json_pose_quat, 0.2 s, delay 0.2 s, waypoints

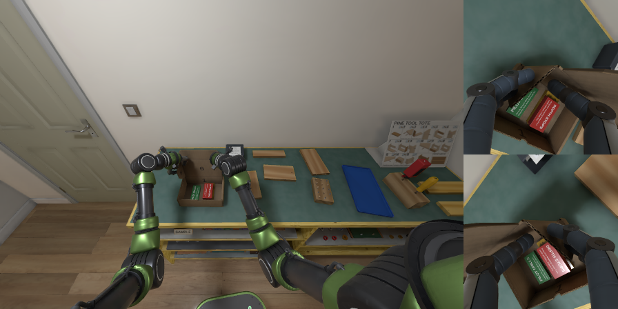R 676 -32 194, 50 -1 -87, -61 -72 -34, 26, tips 0 -17 146, 12 16 147, -12 36 147. L 707 161 193, 47 -14 -87, 35 -87 33, 26, tips 0 17 145, 12 -16 147, -12 -36 147. Base. Camera 115 -11 840, 70 -11 -71, -15 -99 0
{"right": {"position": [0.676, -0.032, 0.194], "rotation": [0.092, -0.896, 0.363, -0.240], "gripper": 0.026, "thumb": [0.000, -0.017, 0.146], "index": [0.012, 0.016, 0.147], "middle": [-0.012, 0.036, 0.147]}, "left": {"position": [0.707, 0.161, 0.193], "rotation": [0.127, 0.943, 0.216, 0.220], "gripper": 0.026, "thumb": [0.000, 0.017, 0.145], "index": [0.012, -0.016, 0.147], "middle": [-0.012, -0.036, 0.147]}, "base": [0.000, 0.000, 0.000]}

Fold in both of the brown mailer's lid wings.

{"right": {"position": [0.677, -0.031, 0.194], "rotation": [0.090, -0.898, 0.359, -0.238], "gripper": 0.016, "thumb": [0.000, -0.007, 0.146], "index": [0.012, 0.014, 0.147], "middle": [-0.012, 0.035, 0.147]}, "left": {"position": [0.707, 0.159, 0.193], "rotation": [0.130, 0.943, 0.211, 0.221], "gripper": 0.019, "thumb": [0.000, 0.011, 0.145], "index": [0.012, -0.015, 0.146], "middle": [-0.012, -0.035, 0.147]}, "base": [0.000, -0.001, 0.000]}
